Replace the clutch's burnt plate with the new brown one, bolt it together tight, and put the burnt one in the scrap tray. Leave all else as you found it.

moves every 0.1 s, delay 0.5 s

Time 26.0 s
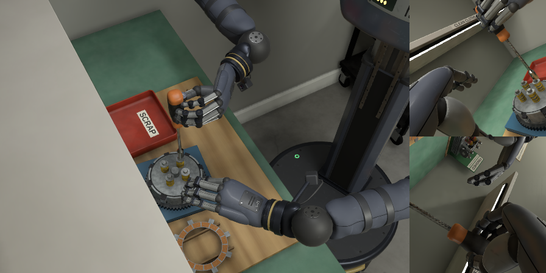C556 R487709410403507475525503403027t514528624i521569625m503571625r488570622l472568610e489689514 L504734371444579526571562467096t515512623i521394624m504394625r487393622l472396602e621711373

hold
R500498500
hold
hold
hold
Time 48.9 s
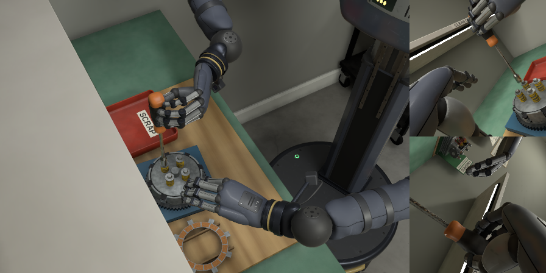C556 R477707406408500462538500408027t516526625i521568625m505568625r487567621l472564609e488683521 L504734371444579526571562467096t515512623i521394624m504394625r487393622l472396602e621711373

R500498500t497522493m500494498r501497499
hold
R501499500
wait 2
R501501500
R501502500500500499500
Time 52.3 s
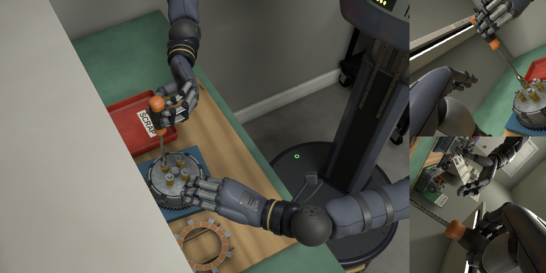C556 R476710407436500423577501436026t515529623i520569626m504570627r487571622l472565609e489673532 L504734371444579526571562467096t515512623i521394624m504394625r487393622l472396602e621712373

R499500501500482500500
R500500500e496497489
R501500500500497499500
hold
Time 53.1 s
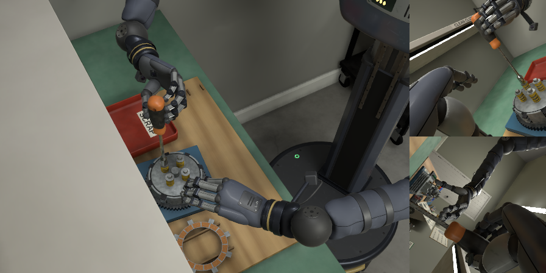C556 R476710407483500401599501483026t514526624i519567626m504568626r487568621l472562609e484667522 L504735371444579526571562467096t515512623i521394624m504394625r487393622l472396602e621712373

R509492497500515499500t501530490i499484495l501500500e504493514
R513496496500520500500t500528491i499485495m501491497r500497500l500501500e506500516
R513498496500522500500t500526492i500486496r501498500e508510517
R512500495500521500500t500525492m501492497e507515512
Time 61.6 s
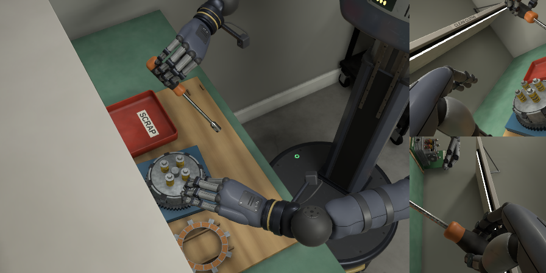C556 R480715438426558466505454411027t515525625i521567625m504567625r487567621l473563609e496660546 L504734371444579526571562467096t515512623i521394624m504394625r487393622l472396602e621711373

R511536527500520478500
R511536527500520478500
R510536527500520479500
R509536527500519479500
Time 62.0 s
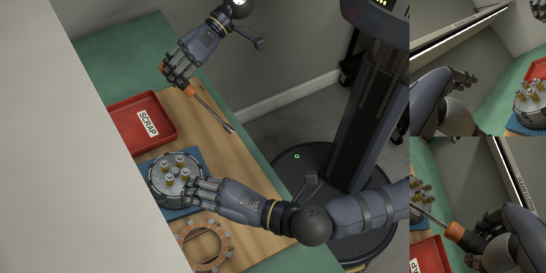C556 R485730451441579486465459416027t515525625i521567625m504567625r487567621l473563609e495663544 L504734371444579526571562467096t515512623i521394624m504394625r487393622l472396602e621711373

R508532523500517481500
R506527517501514485500
R504521510501508491500e497503495
R503517506t500524493i500488497r500498500l499501500
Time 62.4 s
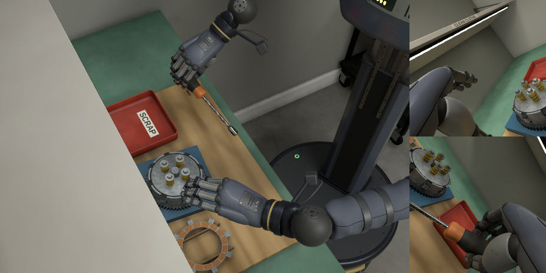C556 R491747463467594500431476431027t515525625i521567625m504567625r487567621l473563609e495666544 L504734371444579526571562467096t515512623i521394624m504394625r487393622l472396602e621711373

R501515502
R501516501
R500515500
R500513500
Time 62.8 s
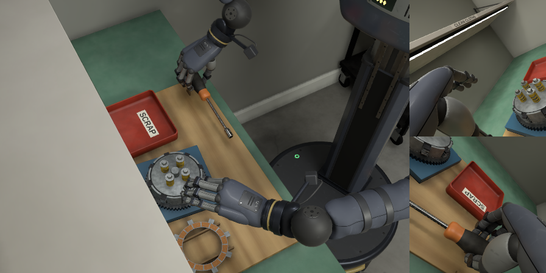C556 R495761473494600506413498451027t515525625i521567625m504567625r487567621l473563609e495667544 L504734371444579526571562467096t515512623i521394624m504394625r487393622l472396602e621711373

R501507500
hold
hold
hold
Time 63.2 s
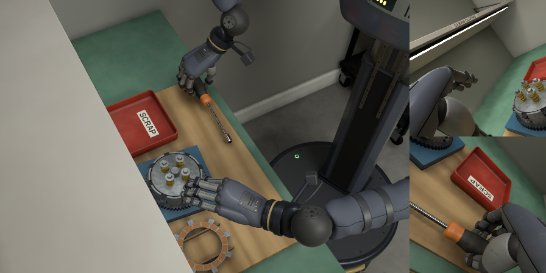C556 R496768474497600507412500453027t515525625i521567626m504568625r487567622l473564609e494670541 L504734371444579526571562467096t515512623i521394624m504394625r487393622l472396602e621711373

R500500500t500512498i500494499m500496499r500498500
Rt500501500i500499500m500499500r500499500
Rt500499500i500502500m500502500r500502500l500502500
Rt500498500i500503500m500503500r500503500l500503500
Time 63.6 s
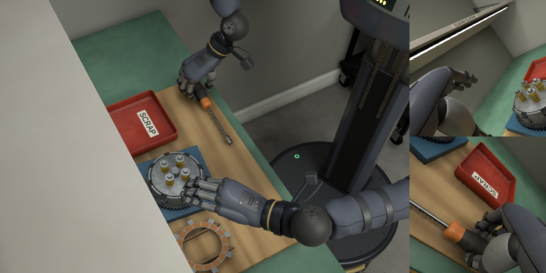C556 R496772474497600506412500453027t515525625i521567626m504568625r487568622l472564609e493673540 L504734371444579526571562467096t515512623i521394624m504394625r487393622l472396602e621711373

Rt500497500i500504500m500504500r500505500l500505500
Rt500493499i500507500m500507500r500508500l500511500
Rt500495499m500505499r500505500l500510500
Ri500503499l500507500
Rr501500500
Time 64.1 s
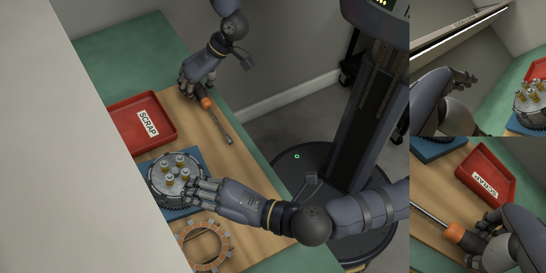C556 R496772474497600506412500453030t515523625i521568626m504568626r487568622l472564609e493673540 L504734371444579526571562467096t515512623i521394624m504394625r487393622l472396602e621711373

Rt500501500
hold
Rl500501500
hold
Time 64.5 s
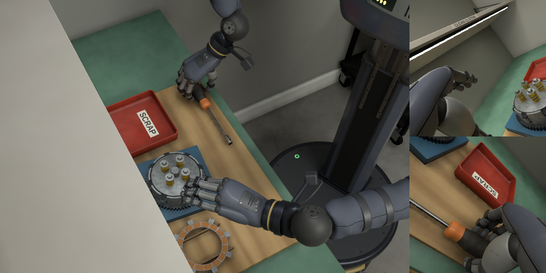C556 R496772474497600506412500453042t515518625i522575626m504575625r487576622l473575609e493673540 L504734371444579526571562467096t515512623i521394624m504394625r487393622l472396602e621711373

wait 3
R500497500
R500492500
R500486500
R500482500
R500476499
R500471500
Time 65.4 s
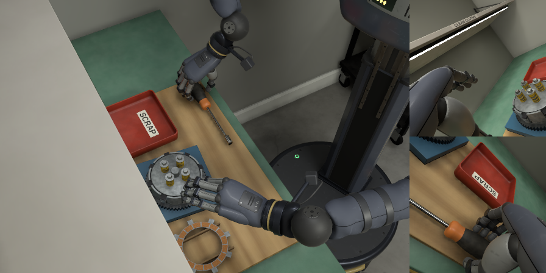C556 R496772474497600506412500453042t515518624i522575625m504576625r488576622l473578609e493673540 L504734371444579526571562467096t515512623i521394624m504394625r487393622l472396602e621711373

R500472500
R501478500
R501487500
R500495500
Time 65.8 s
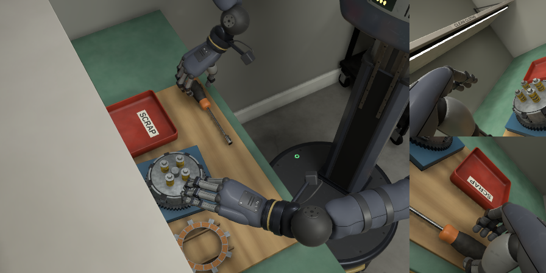C556 R496766474497600506412500453042t515518624i522575625m504576625r488576622l473578609e494669542 L504734371444579526571562467096t515512623i521394624m504394625r487393622l472396602e621711373

hold
hold
R500500500
hold
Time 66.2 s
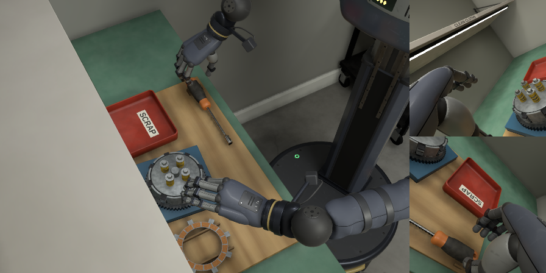C556 R496755474497600506412500453042t515518624i522575625m504576625r488576622l473578609e496662546 L504734371444579526571562467096t515512623i521394624m504394625r487393622l472396602e621711373

Rt500497501i500504502m500501501r500499499
Rt500488502i501514503m500509502r500486493l501493500
Rt500477500i501520501m501520502r501469476l504474491
Rt500475498i502524497m502526500r502468458l506464473
Rt500481497m502521498r500481455l505470458
Rr501494473l502487463
Rl500498479
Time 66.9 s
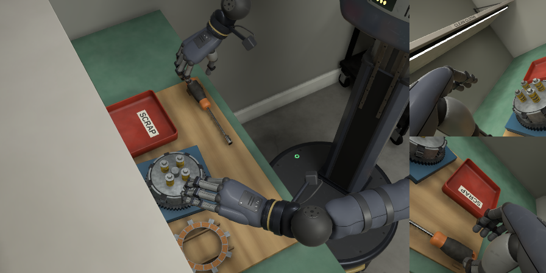C556 R496755474497600506412500453044t515518625i522577626m504576625r488575622l473578609e496661546 L504734371444579526571562467096t515512623i521394624m504394625r487393622l472396602e621711373

Rr501500498
R500499499t500504501i500493501m500495500r500501496l500501497
R499496494499503500500t500512501i500485501m500487500
R498492488499506500500i500486500m500487500
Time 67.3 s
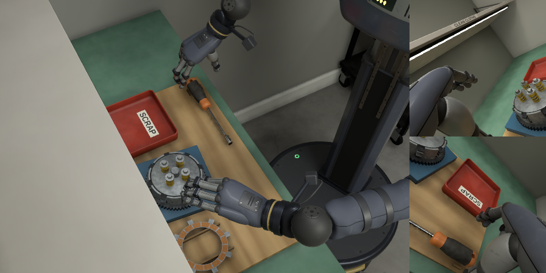C556 R496755474497600506412500453096t515491624i523603625m506602626r489540579l478540582e496661546 L504734371444579526571562467096t515512623i521394624m504394625r487393622l472396602e621711373

R496486478499509500500t500513500i500489500m500488500
R495481468499512500500t500512500i500488500m500488500
R494479460499516500500t500513500i500487500m500488500
R493481455499518500500t500513500i500488500m500488500
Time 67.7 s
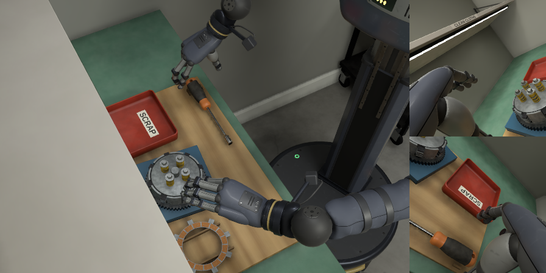C556 R496754474497600506412500453096t515488623i524603625m506605625r490540568l478539561e496661546 L504734371444579526571562467096t515512623i521394624m504394625r487393622l472396602e621711373

R492488452498517500500t500511500i500488500m500488500e484529447
R492495450498516500500t500510500i500488500m500488500e487527444
R491500449499515500500t500509500i500493500m500488500
R492504449499514500500t500509500i500495500m500495500
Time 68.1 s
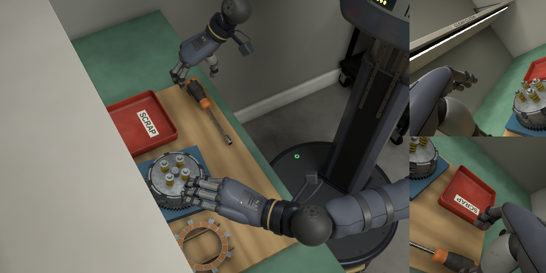C556 R494749466498600505406500465067t515505624i524586625m506588625r490540566l478539560e493667541 L504734371444579526571562467096t515512623i521394624m504394625r487393622l472396602e621711373

R491506449499514500500t500508500i500497500m500495500
R492506450498513500500t500503499i500496499m500498499l501500499
R493505454498512500500t500501500i500499500m500497500l501500500e506513451
R494504460499511501500t500504499i500498499m500498499e507508456
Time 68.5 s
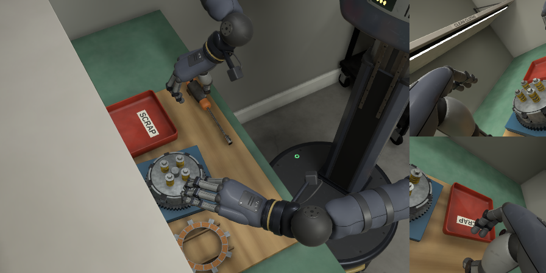C556 R491744445499600503401499489037t515519624i524569625m506573625r490540566l478539560e486679520 L504734371444579526571562467096t515512623i521394624m504394625r487393622l472396602e621711373

R495503470499508501500t501512497i499495498m500495498r500500497l500500498
R496502480499505500500t500502500i500499500m500499500r501500500l500499500
R498501491499503500500t501505499i500497500m500497500r500500499l500500499
Rt500497501i500503501m500501501r500500501l500500501
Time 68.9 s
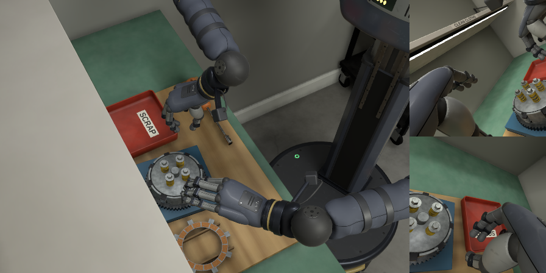C556 R488746424500600502401500510021t515528624i524564625m506565625r490540566l478539560e487690497 L504734371444579526571562467096t515512623i521394624m504394625r487393622l472396602e621711373

Rt500496501i500503501m500502501
Rm500503501r500500501
hold
hold
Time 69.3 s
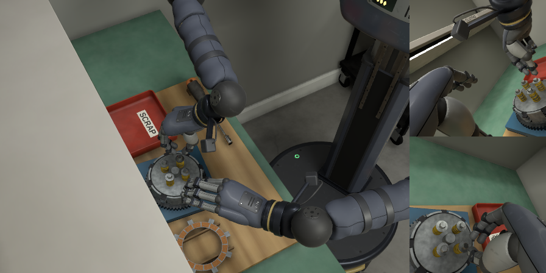C556 R485747410500600501403500522010t516535622i523560624m506561624r490540565l479539558e490692482 L504735371444579526571562467096t515512623i521394624m504394625r487393622l472396602e621711373

hold
R500500501
hold
hold
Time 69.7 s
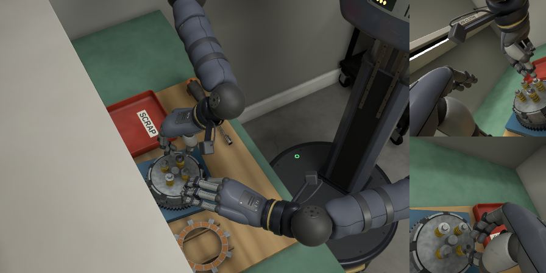C556 R485747409500600500403500524017t515531624i523563625m506563625r490540566l478539559e490693481 L504734371444579526571562467096t515512623i521394624m504394625r487393622l472396602e621711373

hold
R500501500500489500500
R500502500500476500500
R500502501500465500500
R500502501500457500500e489482534
R500501501500453500500
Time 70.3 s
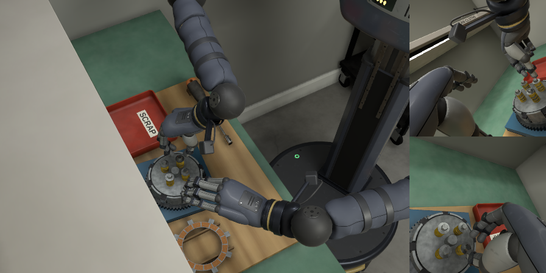C556 R485747410500600500403500524018t515530624i523564626m506564625r490540566l478539559e490693482 L504734371444579526571562467096t515512623i521394624m504394625r487393622l472396602e621711373

R500500500499454500500
R500501500499461500500
R500503500499470500500
R500509500500482499500
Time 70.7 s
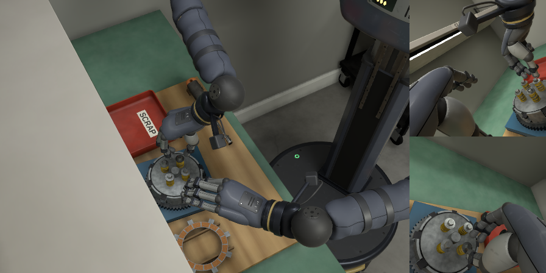C556 R485748409500600500400500493018t515530624i523564626m506564625r490540566l478539559e488690489 L504734371444578526571562467096t515512623i521394624m504394625r487393622l472396602e621711373

R499513500t500503500i500495500m500496500
R500510499t500504500m500495500
Ri500494500m500495500
Rt500499500i500497500
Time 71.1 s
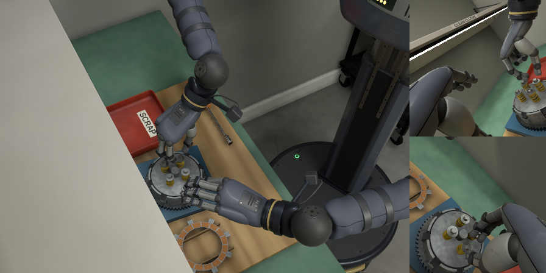C556 R485749410500600500424500435018t515530624i523564626m506564625r490540566l478539559e484683503 L504734371444579526571562467096t515512623i521394624m504394625r487393622l472396602e621711373

Rt501505499i500498499m500499499r500500499
Rt501507498i499497498m500499498r500500497l501501498
R500501500500497500500t501508498i499496499m500498499
R500500500500483500500r500500497l501500497e497489506
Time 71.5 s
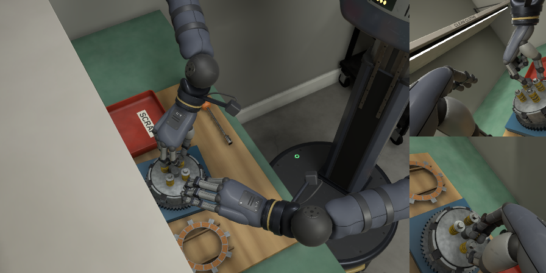C556 R485753410500600500435501424013t515532624i524560626m506561625r490540566l478539559e485683505 L504734371444579526571562467096t515512623i521394624m504394625r487393622l472396602e621711373

R500500500500468500500i500496499r500500497l500500498e494479508
R500501501500461500500m500498499l500500498
R500501501500465500500m500497499r500501498l500501498
R500501501500470500500t500506499
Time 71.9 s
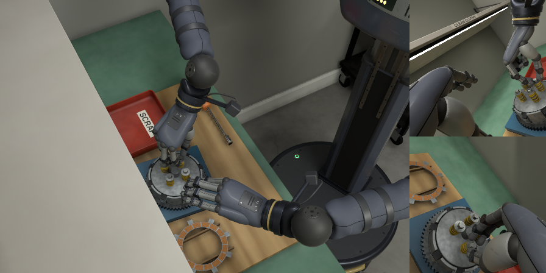C556 R485753410500600500436500424009t515534624i523558625m506558624r490540564l479540558e485683505 L504734371444579526571562467096t515512623i521394624m504394625r487393622l472396602e621711373

R500501501500473500500t500507498i499495499
R500501500500473500500t500509497i499495498m500496498r500501499l500500499
R500501500500472500500
R500501500500471500500t500511497i499494498m499494498r500501498l500500498
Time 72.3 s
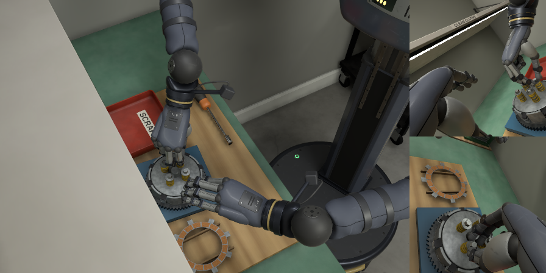C556 R485753410500600501475501403008t516535624i524558625m506558625r490540561l479540555e483676507 L504734371444579526571562467096t515512623i521394624m504394625r487393622l472396602e621712373

R500501500500470500500t501512496i499494498r499501498l500501498e504521491
R500501500500469500500e506527489
R500501500500461500500t500512496i499494498m500494497r500501498l500501499e507528478
R500502500500449500500
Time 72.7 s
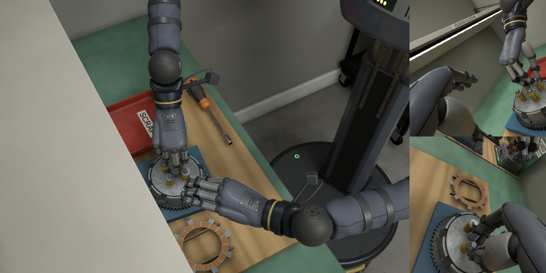C556 R485753410500600501515501401007t516536624i524557625m507558625r490541560l478541554e482672506 L504734371444579526571562467096t515512623i521394624m504394625r487393622l472396602e621712373

R500501500500449500500t500505498i499497499m500497498
R500501501500460500500t500499500i499500500m499500500r500499501
R500500501500483500500t500498500i500502500m500502500
R500499501501508501500t500497500i500503500m500503500
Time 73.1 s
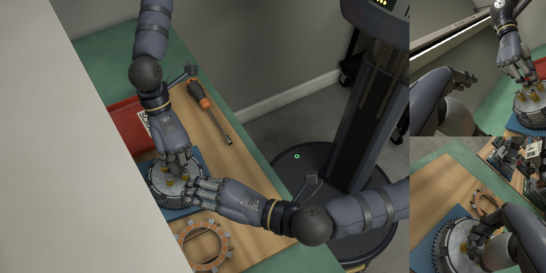C556 R485752410500600500556500417005t516537623i524556625m506557625r490542558l478541552e483678502 L504734371444579526571562467096t515512623i521394624m504394625r487393622l472396602e621711373

R500499501501530501500t500497500i500504500m500504500e495494529
R500499501500547501500t500499500
R500499501500550500500
R501499501499544500500
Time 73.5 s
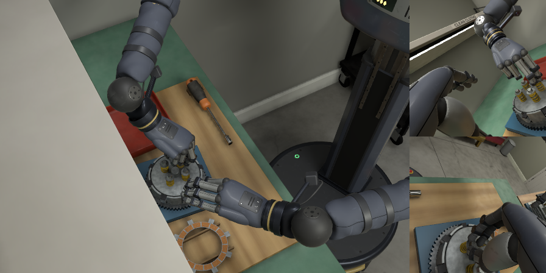C556 R485752409501600499594499466006t516535624i524556625m505557625r490542557l478542552e485684486 L504735371444579526571562467096t515512623i521394624m504394625r487393622l472396602e621712373

R501499500499538500500i500502500m500501500r500500502l500499501
R501500500500535500500t499499501m501501500r500498503l501497503
R501500499500533500500t499498501r500499506l500499503
R501499499500532500500i500501501l501498503
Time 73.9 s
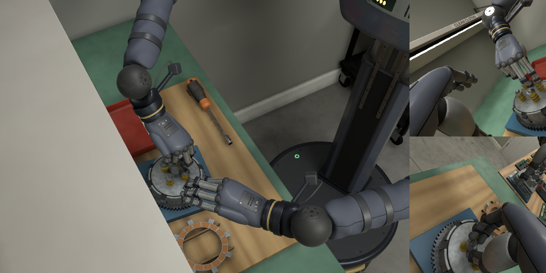C556 R485752410499600501567501426012t516533624i524560625m505561625r490542558l478542552e484682496 L504734371444579526571562467096t515512623i521394624m504394625r487393622l472396602e621711373

R500499500500532499500r500500504l501500505
R500500500500534500500
R500500500500538500500r500500502
R500500499499542500500l500500501
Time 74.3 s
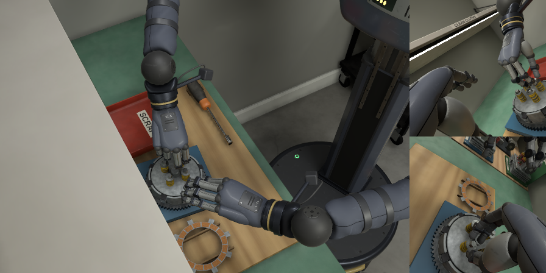C556 R485752410500600501518501402014t516533624i524561625m506562625r490541560l478540554e484679507 L504734371444579526571562467096t515512623i521394624m504394625r487393622l472396602e621711373

R499500499500547501500
R499500499500554501500
R499500499500559501500
R500500500501561500500e514528452
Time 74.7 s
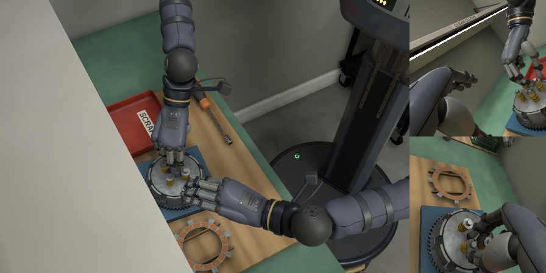C556 R485752410500600501470501405016t515531625i524562626m506563625r490540565l479539559e484680510 L504734371444579526571562467096t515512623i521394624m504394625r487393622l472396602e621711373

R501501500501556500500t500505500i500494500m500495500
R501502500501543500500
R501503501501523500500t500505500m500495500
R500502501501497500500t500503499i499499499m500499499
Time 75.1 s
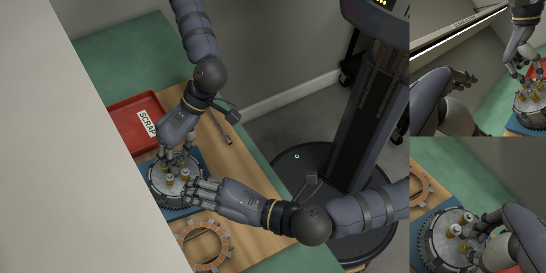C556 R485752410500600499415500448016t515531625i524562626m506563625r490540566l479539559e487690503 L504734371444579526571562467096t515512623i521394624m504394625r487393622l472396602e621711373

R499502501501473500500t501508497i499497498m500497498r500500498l500500498e490488520
R499502501501453500500t501513495i499495498m500495497r500500497
R499501501500442500500t501513495i499495498l501500497
R499501501500439500500t500514495i499495498m499494497r500500497e485469546
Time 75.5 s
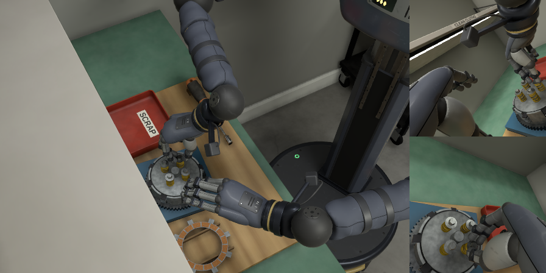C556 R485752409500600499401500516009t515534625i524557626m506559626r490540566l479539559e494700486 L504735371444579526571562467096t515512623i521394624m504394625r487393622l472396602e621712373

R499501501500441500500r500500497l501501498
R499501501500448500500t500513496l500500498
R499502501500453500500r500500497l500500498e492473514
R499502501500458500500
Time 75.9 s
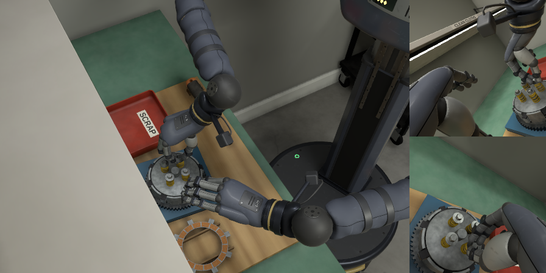C556 R485752409500600500404500471006t516536624i523555624m506559625r490540564l479539557e491697493 L504734371444578526571562467096t515512623i521394624m504394625r487393622l472396602e621711373

R498501501500464500500r500501497l500501498
R498501500500468500500
R498502500499469500500
R498502500499468500500t499512496r499501498l500501499
